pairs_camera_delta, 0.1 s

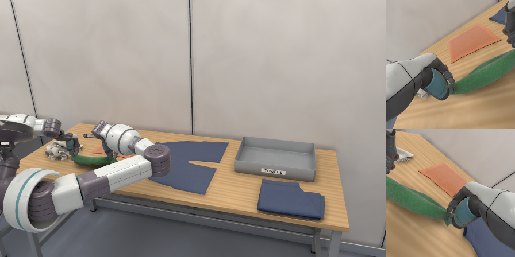R -475 163 1957, 2 91 41, 15 -41 90, 7, tips 22 47 151, 29 72 153, 6 75 154. L -706 150 1991, 3 91 42, -15 42 -89, 5, tips 23 -48 151, 30 -72 153, 6 -73 153. Base. Camera 1799, -2 -92 -40

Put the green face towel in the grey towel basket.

R: position x=-1 y=-30 z=+1 rotation rx=-0.7 ry=+1.3 rz=+0.7 grip=-7 thumb thumb_x=+1 thumb_y=+8 thumb_z=-2 index index_x=+0 index_y=-4 index_z=-1 middle middle_x=+0 middle_y=-4 middle_z=-2 | L: position x=-1 y=-31 z=+4 rotation rx=-0.7 ry=+0.9 rz=+0.5 grip=-5 thumb thumb_x=-1 thumb_y=-5 thumb_z=-2 index index_x=+0 index_y=+5 index_z=-2 middle middle_x=+0 middle_y=+1 middle_z=+0 | base forward=+0 left=+0 turn_left=+0.0
